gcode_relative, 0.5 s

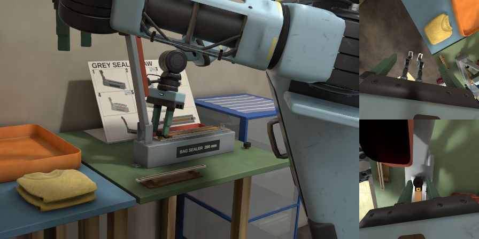R 395 -411 101, 12 19 -98, 86 -52 0, 33. L 495 20 379, 0 0 -100, 0 -100 0, 110. Base. Camera 177 869 441, 12 -97 -23, -99 -13 4

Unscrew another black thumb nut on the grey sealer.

T1 G91 G1 X-1.6 Y1.7 Z-0.8 A0.2 B0.7 C-46.9 S33.4
